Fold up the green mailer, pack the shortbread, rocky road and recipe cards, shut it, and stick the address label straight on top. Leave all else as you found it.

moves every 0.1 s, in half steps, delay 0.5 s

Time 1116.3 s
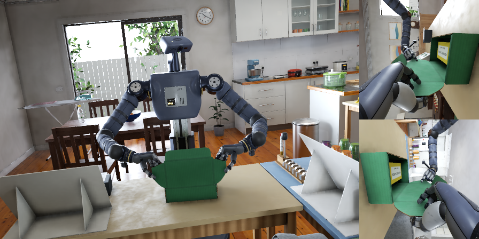C512 R461625562552561440584474547019t515523625i515571625m506543574r490540566l478539559e384600648 L532625563450561438586526456019t515477624i515430626m507457574r490459566l478460559e599599654

R508500519498526499500i500495500 L492500517499474502500t501491498i501511497m500500499r500500499l501500499
R509498520498526499500t500501500i499500500e477496532 L491498518499474502500t502482494i503519493m500500497r500500497l501500497
R511498519498526499500t501514497i501491497m500500499r500500499l501500499e477492525 L489498520499476502500
R512498520500524497500t502526492i503481493m500500497r500500497l501500497 L488498518497476500500t501491497i502508497m500500497r500500497
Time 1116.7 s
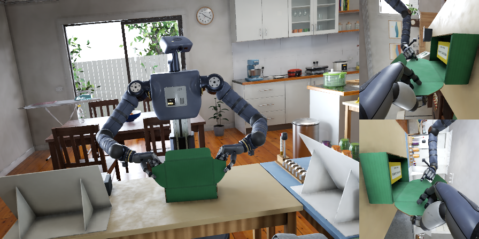C512 R461625563550561438586474544014t515526625i515568625m506543574r490540566l478539559e383600649 L532626563452561436587526459014t515473624i515433626m507457574r490459566l478460559e599599655

R517498521498522496500t504531487i505474488 L483498517497478500500t501494498i501503499m500500497r500500497l500500498
R519498521497518497500t502516494i503486495m500500497r500500497l501500497 L481498521497484503500t502490497i500503499m500500497l500500498
R523498519497514497500t502510497i501494498m500500497r500500497l501501498 L477498520497490503500t502487495i500506498m500500497r500500497l500499498
R526498518497510497500t503515495i501495499m500500497l500500498 L473498517499494502500t503484493i501508497m500500497r500500497l500499498
